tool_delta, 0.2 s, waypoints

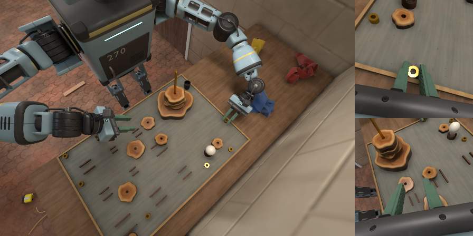R -157 590 238, 64 71 31, 44 -1 -90, 36. L 281 764 335, -50 70 -50, -71 0 71, 20. Base. Camera 794, 4 91 41, 100 -4 0

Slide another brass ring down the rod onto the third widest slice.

R500500500501500499500 L542517470501500499481 B500500500
